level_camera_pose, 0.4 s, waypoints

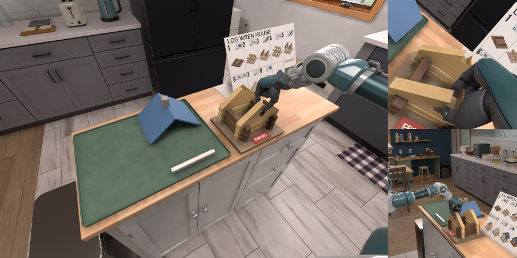R 234 384 478, -2 100 2, -48 -3 88, 8, tips 15 31 124, 15 62 126, 7 45 62, -10 42 56, -22 41 51. Base. Head -18 46. Camera 1450, 0 73 69, 100 0 0
R559596370498600502452497588008t500500500i500500500m500500500r500500500l500500500 B500500500 E500500

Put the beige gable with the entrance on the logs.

R559597369498600502452497588009t500499500i500501500l501499500
